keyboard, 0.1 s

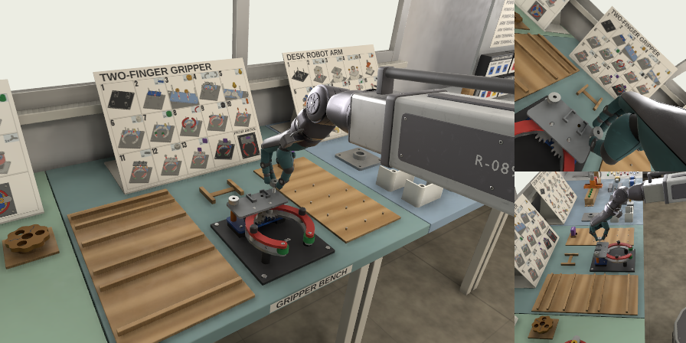R 57 418 733, -1 100 0, -63 -1 78, 15, tips 15 32 122, 24 61 122, 6 63 123, -8 29 64, -17 31 56. Base. Camera 510, 2 48 88, 100 -5 0

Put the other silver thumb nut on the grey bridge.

> f1 x15
